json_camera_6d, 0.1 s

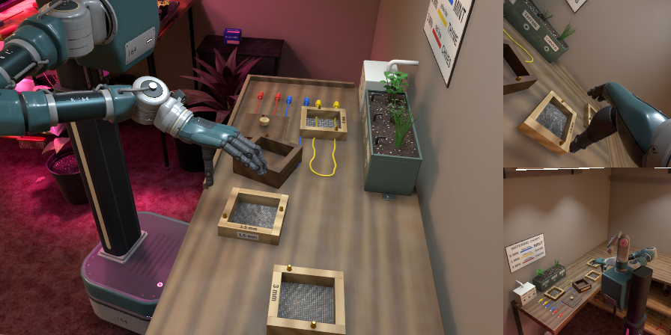R -33 13 877, 34 89 31, 92 -24 -32, 96, tips 15 -12 123, 21 106 124, 4 106 125, -13 107 122, -28 104 102. Base. Camera 668, 0 -80 -60
{"arm": {"position": [-0.033, 0.013, 0.877], "rotation": [0.206, -0.396, 0.895, 0.916, -0.244, -0.319], "gripper": 0.096, "thumb": [0.015, -0.012, 0.123], "index": [0.021, 0.106, 0.124], "middle": [0.004, 0.106, 0.125], "ring": [-0.013, 0.107, 0.122], "little": [-0.028, 0.104, 0.102]}, "base": [0.000, 0.000, 0.000]}

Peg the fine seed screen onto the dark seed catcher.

{"arm": {"position": [-0.052, 0.019, 0.889], "rotation": [0.170, -0.404, 0.899, 0.937, -0.216, -0.274], "gripper": 0.096, "thumb": [0.015, -0.012, 0.123], "index": [0.021, 0.106, 0.124], "middle": [0.004, 0.106, 0.125], "ring": [-0.013, 0.107, 0.122], "little": [-0.028, 0.104, 0.102]}, "base": [0.000, 0.000, 0.000]}
